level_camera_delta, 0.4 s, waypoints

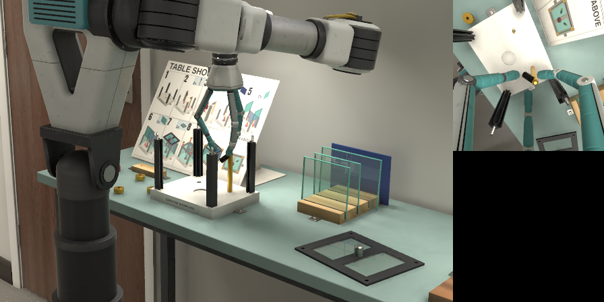R 2 501 1723, 1 100 1, 99 -1 -14, 35, tips 0 -24 199, 21 12 199, -21 12 200. Base. Camera 637, 0 28 96, 100 -1 0

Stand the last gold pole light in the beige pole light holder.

R480470500515448493499t500500500i500500500m500500499
